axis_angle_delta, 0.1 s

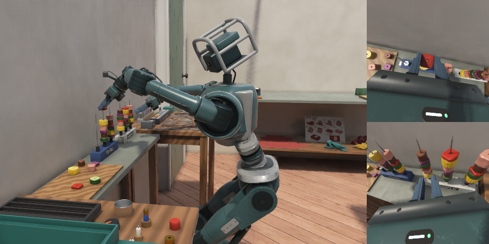R 528 -281 950, 79 35 -50, 41 -91 -1, 16. L 609 -12 1018, 68 0 -73, 0 -100 0, 32. Base. Camera -26 1418 1264, 17 -96 -21, -99 -17 0

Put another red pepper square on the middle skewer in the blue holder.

right position: 0.0 0.0 0.0
left position: 0.0 0.0 -2.0; gripper: 3.0
base: 0.0 0.0 0.0
